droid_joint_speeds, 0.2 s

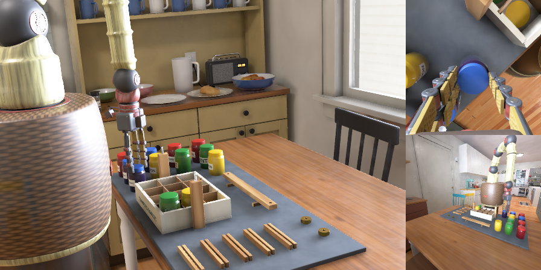R joints -53 31 44 103 -4 3 91, 275 327 102, 0 -1 -100, -56 -83 1, 49. Torso joints 405. Camera 224 -1235 608, 17 95 -26, 98 -20 -7

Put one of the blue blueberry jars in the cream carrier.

[0.00, -0.15, -0.05, 0.12, 0.07, 0.07, -0.07, 0.66, 0.000]
